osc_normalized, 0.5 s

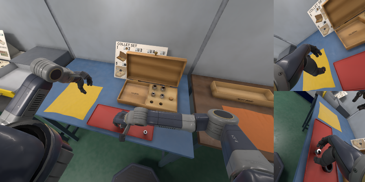R 332 170 36, 0 0 -100, 28 96 0, 38, tips 15 21 124, 24 73 125, 7 74 125, -10 40 66, -22 39 59. L 430 390 214, 0 0 -100, -99 -15 0, 47, tips 15 -16 124, 24 -78 126, 7 -78 125, -10 -40 66, -21 -39 59. Base. Head 14 49. Camera 109 21 646, 64 16 -75, 24 -97 0

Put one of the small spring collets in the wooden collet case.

[0.000, 0.000, 0.000, 0.000, 0.000, 0.000, 0.55, 0.003, 0.043, 0.000, 0.000, -0.059, 0.000, 0.000, -0.059, 0.000, 0.000, 0.000, 0.000, 0.000, 0.000, 0.000, 0.000, 0.000, 0.000, 0.000, 0.000, 0.000, 0.01, 0.000, 0.000, 0.000, 0.000, 0.000, 0.000, 0.000, 0.000, 0.000, 0.000, 0.000, 0.000, 0.000, 0.000, 0.000, 0.000, 0.000, 0.000, 0.000, 0.000]
